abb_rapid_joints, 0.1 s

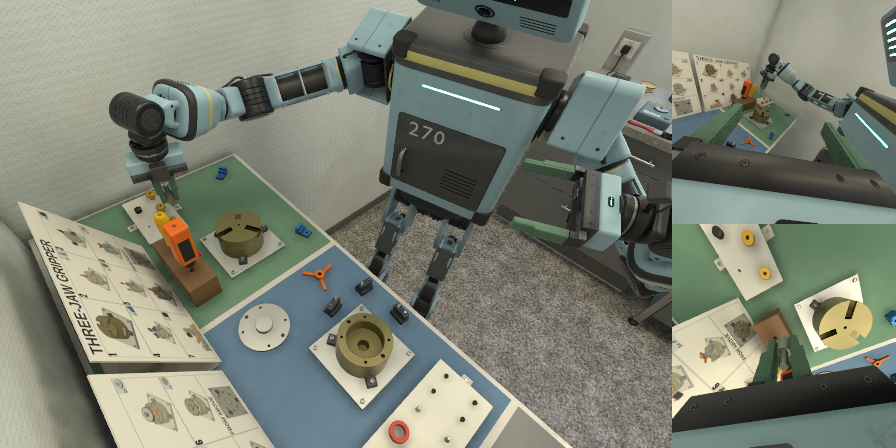R joints 75 46 -38 63 58 -110 -59, 539 -488 201, 0 -1 -100, -88 47 -1, 17. L joints 32 48 6 130 -58 64 -16, 340 187 419, 16 -99 -7, -96 -17 23, 110. Torso joints 509. Base. Camera 854 134 771, -60 -33 -73, -53 84 5
T_ROB_R: MoveAbsJ [74.6,46.2,-38.1,63.4,57.6,-109.6,-58.6], vmax, fine, tool0;
T_ROB_R: g_MoveTo 16.8;
T_ROB_L: MoveAbsJ [32.2,47.7,6.4,129.6,-58.1,64.0,-16.2], vmax, fine, tool0;
T_ROB_L: g_MoveTo 110.0;
Set_torso [509.4];
Set_base [0.0,0.0,0.0];

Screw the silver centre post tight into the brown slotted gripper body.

T_ROB_R: MoveAbsJ [74.3,50.3,-44.0,70.5,65.3,-107.7,-73.4], vmax, fine, tool0;
T_ROB_R: g_MoveTo 0.0;
Set_base [-0.1,-0.2,0.0];
